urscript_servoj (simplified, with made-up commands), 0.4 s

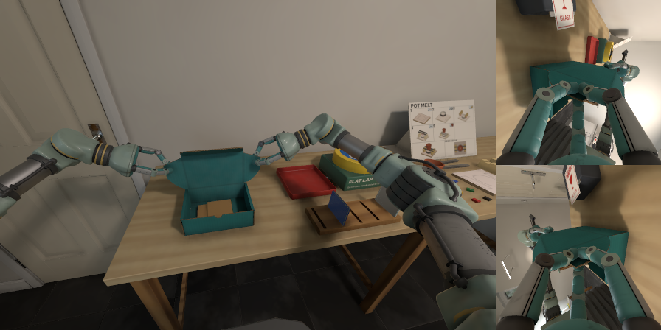R joints 86 39 -73 64 -68 80 -57, 645 -138 169, 14 87 -46, -55 -32 -77, 1, tips 0 -8 147, 7 2 146, -8 5 147. L joints 85 41 -72 65 -69 80 -55, 643 148 168, 16 -87 -46, 56 -30 77, 1, tips 0 8 146, 8 -3 146, -8 -5 147. Torso joints 284. Camera 117 -16 481, 84 -15 -52, -18 -98 0
right: servoj([1.4975, 0.6846, -1.2819, 1.1150, -1.1870, 1.3907, -0.9886])
right: rq_move(254)
right: set_thumb([0.000, -0.008, 0.147])
right: set_index([0.007, 0.002, 0.146])
right: set_middle([-0.008, 0.005, 0.147])
left: servoj([1.4795, 0.7097, -1.2548, 1.1382, -1.2058, 1.3888, -0.9679])
left: rq_move(253)
left: set_thumb([0.000, 0.008, 0.146])
left: set_index([0.008, -0.003, 0.146])
left: set_middle([-0.008, -0.005, 0.147])
set_torso([0.284])

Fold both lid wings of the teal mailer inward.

right: servoj([1.4659, 0.8767, -1.3250, 1.6404, -1.3169, 0.8210, -0.0519])
right: rq_move(252)
right: set_thumb([0.000, 0.005, 0.139])
right: set_index([-0.009, -0.004, 0.136])
right: set_middle([0.009, -0.007, 0.136])
left: servoj([1.4560, 0.8997, -1.3162, 1.6537, -1.3259, 0.8169, -0.0416])
left: rq_move(255)
left: set_thumb([0.000, -0.004, 0.140])
left: set_index([-0.007, 0.004, 0.136])
left: set_middle([0.009, 0.005, 0.135])
set_torso([0.282])
